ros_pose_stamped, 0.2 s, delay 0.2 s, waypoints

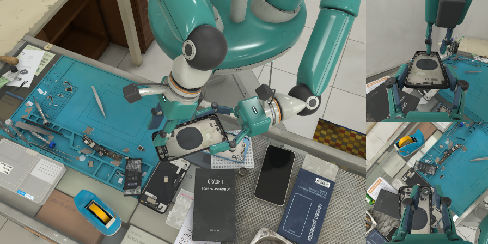R 492 -393 171, 1 -44 -90, -100 -1 0, 30. L 520 -296 154, 0 -100 0, -100 0 0, 75. Camera 849 -438 802, -49 14 -86, 33 94 -4
right_pose: {position: {x: 0.4921, y: -0.3933, z: 0.1713}, orientation: {x: 0.690, y: -0.687, z: 0.162, w: 0.158}}
right_gripper: {position: 0.0305}
left_pose: {position: {x: 0.5200, y: -0.2961, z: 0.1539}, orientation: {x: 0.500, y: -0.501, z: 0.498, w: 0.501}}
left_gripper: {position: 0.0746}

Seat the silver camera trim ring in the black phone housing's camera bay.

right_pose: {position: {x: 0.4899, y: -0.3935, z: 0.1715}, orientation: {x: 0.692, y: -0.685, z: 0.163, w: 0.159}}
right_gripper: {position: 0.0303}
left_pose: {position: {x: 0.5204, y: -0.2951, z: 0.1537}, orientation: {x: 0.505, y: -0.503, z: 0.497, w: 0.495}}
left_gripper: {position: 0.0653}
